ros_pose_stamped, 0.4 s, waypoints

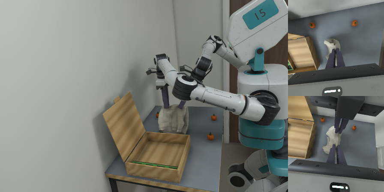R 423 71 146, 50 2 -87, 4 -100 0, 7. L 505 72 143, -1 0 -100, 4 -100 0, 6. Base. Camera 120 1075 609, 43 -83 -34, -90 -41 -14
right_pose: {position: {x: 0.4230, y: 0.0706, z: 0.1457}, orientation: {x: -0.966, y: -0.018, z: -0.257, w: 0.004}}
right_gripper: {position: 0.0073}
left_pose: {position: {x: 0.5053, y: 0.0723, z: 0.1430}, orientation: {x: -1.000, y: -0.019, z: 0.005, w: 0.001}}
left_gripper: {position: 0.0063}
base: {forward: 0.0000, left: 0.0000, turn_left: 0.000}

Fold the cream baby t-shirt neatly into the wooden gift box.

right_pose: {position: {x: 0.4232, y: 0.0706, z: 0.1783}, orientation: {x: -0.966, y: -0.018, z: -0.256, w: 0.005}}
left_pose: {position: {x: 0.5053, y: 0.0722, z: 0.1757}, orientation: {x: -1.000, y: -0.019, z: 0.005, w: 0.004}}
left_gripper: {position: 0.0072}
base: {forward: -0.0001, left: 0.0001, turn_left: 0.000}
